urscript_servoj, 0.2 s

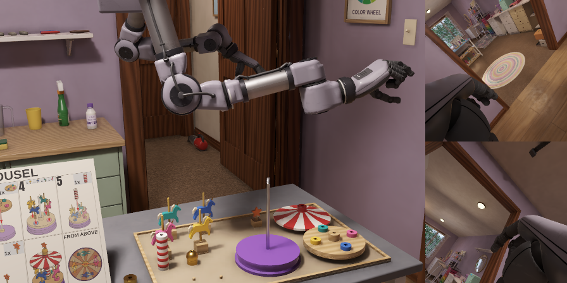R joints 8 7 95 91 -1 -78, 661 -248 404, 91 8 -40, 41 -6 91, 36, tips 15 11 124, 24 81 126, 5 44 74, -11 40 66, -27 38 59. L joints -29 31 131 12 -59 25, 359 351 311, 7 -1 -100, -100 -2 -7, 96, tips 15 12 123, 26 -105 124, 5 -106 125, -16 -106 122, -40 -102 103. Torso joints 736. Base. Camera 139 -1402 612, 4 96 -28, 100 -5 -2
servoj([0.1471, 0.1235, 1.6557, 1.5871, -0.0223, -1.3674]) # right
rq_move(160) # right
set_thumb([0.015, 0.011, 0.124]) # right
set_index([0.024, 0.081, 0.126]) # right
set_middle([0.005, 0.044, 0.074]) # right
set_ring([-0.011, 0.040, 0.066]) # right
set_little([-0.027, 0.038, 0.059]) # right
servoj([-0.4980, 0.5468, 2.2883, 0.2052, -1.0346, 0.4294]) # left
rq_move(0) # left
set_thumb([0.015, 0.012, 0.123]) # left
set_index([0.026, -0.105, 0.124]) # left
set_middle([0.005, -0.106, 0.125]) # left
set_ring([-0.016, -0.106, 0.122]) # left
set_little([-0.040, -0.102, 0.103]) # left
set_torso([0.736])
set_base([0.000, 0.000, 0.0000])

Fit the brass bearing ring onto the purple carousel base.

servoj([0.0644, 0.2037, 1.7604, 1.4115, -0.2359, -1.0296]) # right
set_thumb([0.014, 0.012, 0.125]) # right
set_ring([-0.011, 0.041, 0.066]) # right
servoj([-0.4972, 0.5437, 2.2894, 0.2024, -1.0370, 0.4272]) # left
set_base([0.000, 0.000, 0.0002])
